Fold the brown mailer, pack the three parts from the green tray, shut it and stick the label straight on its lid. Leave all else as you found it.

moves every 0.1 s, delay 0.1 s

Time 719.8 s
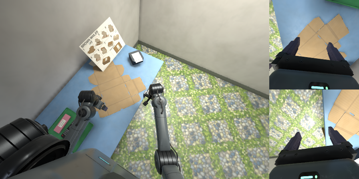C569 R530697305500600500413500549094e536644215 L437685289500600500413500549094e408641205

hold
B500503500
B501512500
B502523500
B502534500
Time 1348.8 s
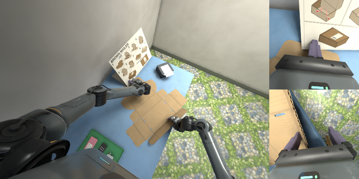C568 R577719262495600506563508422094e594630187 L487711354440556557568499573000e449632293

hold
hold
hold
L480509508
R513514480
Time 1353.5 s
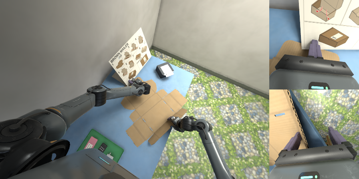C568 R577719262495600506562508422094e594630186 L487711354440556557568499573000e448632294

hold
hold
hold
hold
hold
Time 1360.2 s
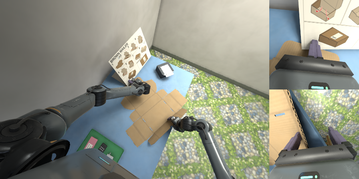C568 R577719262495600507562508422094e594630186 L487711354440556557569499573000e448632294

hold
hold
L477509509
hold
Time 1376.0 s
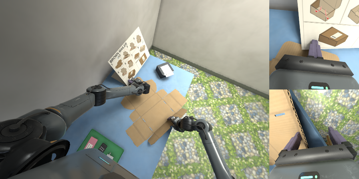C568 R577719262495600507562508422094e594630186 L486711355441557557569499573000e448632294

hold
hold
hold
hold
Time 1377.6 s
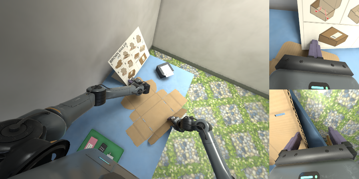C568 R577719262495600507562508422094e594630186 L486711355441557557569499573000e448632294

hold
L477509508
hold
hold
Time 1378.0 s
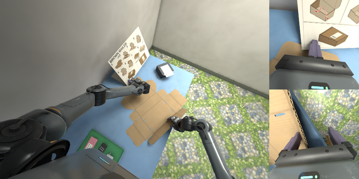C568 R577719262495600507562508422094e594630186 L486711355441557557569499573000e448632294

hold
hold
hold
hold
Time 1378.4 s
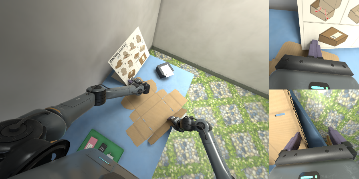C568 R577719262495600507562508422094e593630186 L486711356441557557569499573000e448632294

hold
hold
hold
hold
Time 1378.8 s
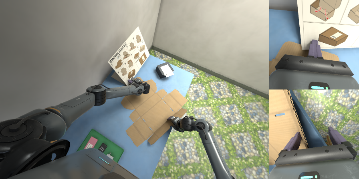C568 R577719262495600507562508422094e594630186 L486711356441557557569499573000e448632294

hold
hold
hold
L477509508
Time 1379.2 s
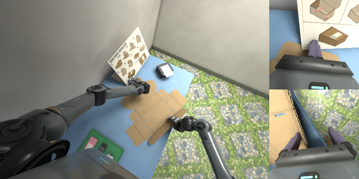C568 R577719262495600507562508422094e593630186 L486711356441557557569499573000e448632294

hold
hold
hold
hold
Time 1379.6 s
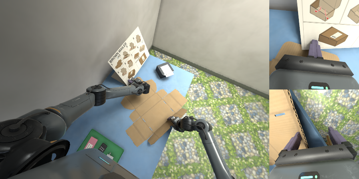C568 R577719262495600507562508422094e594630186 L486711356441557557569499573000e448632294

hold
hold
hold
hold
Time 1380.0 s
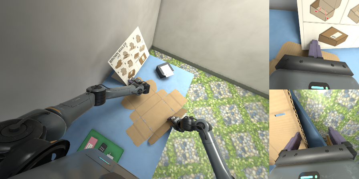C568 R577719262495600507562508422094e593630186 L486711356441557557569499573000e448632294

hold
hold
hold
hold
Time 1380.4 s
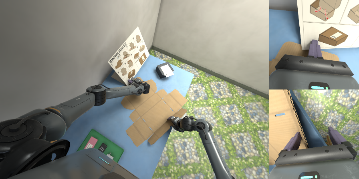C568 R577719262495600507562508422094e594630186 L486711356441557557569499573000e448632294

hold
hold
hold
hold
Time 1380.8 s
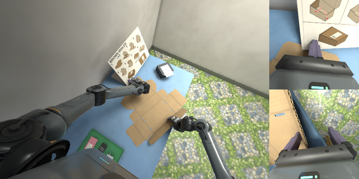C568 R577719262495600507562508422094e593630186 L486711356441557557569499573000e447632294

hold
hold
hold
hold
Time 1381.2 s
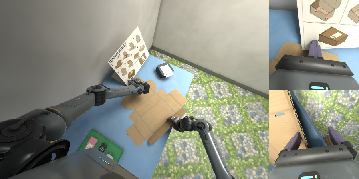C568 R577719262495600507562508422094e594630186 L486711356441557557569499573000e448632294

hold
hold
hold
hold
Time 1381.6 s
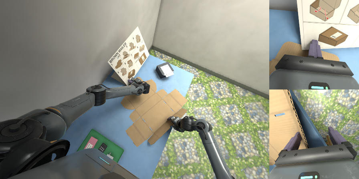C568 R577719262495600507562508422094e594630186 L486711356441557557569499573000e448632294

hold
hold
hold
hold
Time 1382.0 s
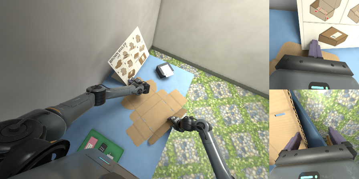C568 R577719262495600507562508422094e594630186 L486711356441557557569499573000e448632294

hold
hold
hold
hold
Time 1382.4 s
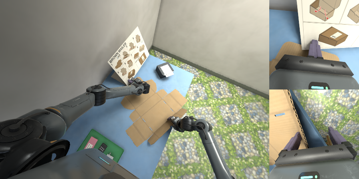C568 R577719262495600507562508422094e593630186 L486711356441556557569499573000e448632294

hold
hold
hold
hold
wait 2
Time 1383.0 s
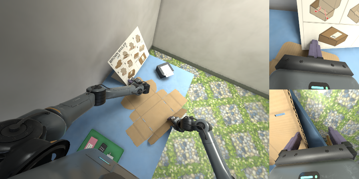C568 R577719262495600507562508422094e594630186 L486711356441556557569499573000e447632294

hold
hold
hold
hold
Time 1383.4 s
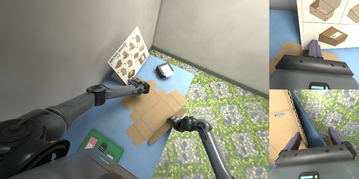C568 R577719262495600507562508422094e594630186 L486711356441556557569499573000e447632294

R515513478 L478509507
hold
L479509506
hold
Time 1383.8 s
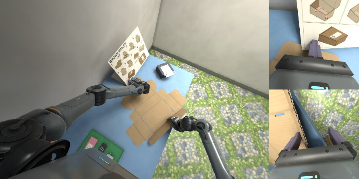C568 R577719262495600506562508422094e594630186 L486711356441557557569499573000e448632294

R514513479
L480508506
hold
hold
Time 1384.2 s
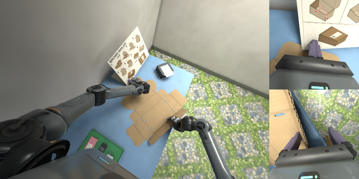C568 R577719262495600506563508422094e593630187 L486711356440556557569499573000e448632294

R513514480
L481508505
hold
hold
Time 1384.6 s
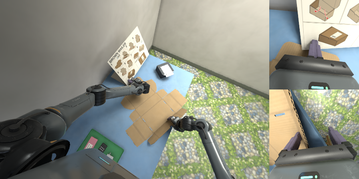C568 R577719262495600506563508422094e593630187 L486711356440556557568499573000e447632294

hold
hold
hold
hold
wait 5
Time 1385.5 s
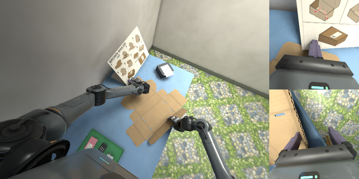C568 R577719262496600506563508423094e593630187 L486711356440556557568499573000e447632294

hold
hold
hold
hold
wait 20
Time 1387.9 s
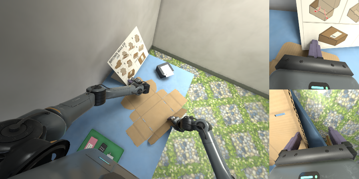C568 R577719262496600506563508423094e593630187 L486711356440556557568499573000e447632294

hold
hold
hold
hold
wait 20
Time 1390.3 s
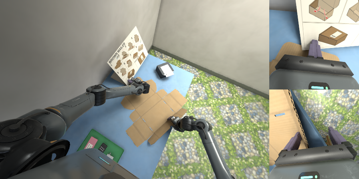C568 R577719262496600506563508423094e593630187 L486711356440556557568499573000e447632294

hold
hold
hold
hold
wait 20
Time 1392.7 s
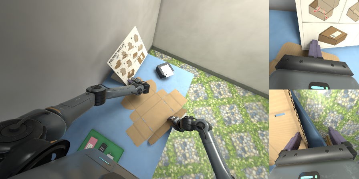C568 R577719262496600506563508423094e594630187 L485711356440556557568499573000e447632294

hold
hold
hold
hold
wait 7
